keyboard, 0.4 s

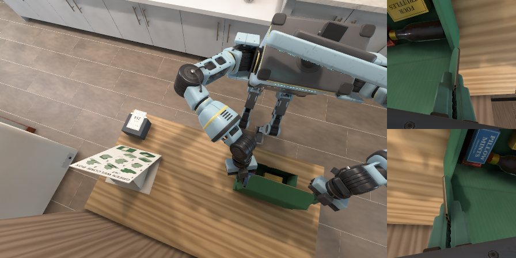R 138 793 64, 5 90 -44, 99 1 13, 2. L 397 790 -23, -33 89 -31, 67 -1 -74, 2. Base. Camera 1771, -7 94 35, 100 7 0

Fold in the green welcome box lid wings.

R> d12 f1 w1 k1 e17 x2 L> a9 f2 w9 q16 x2
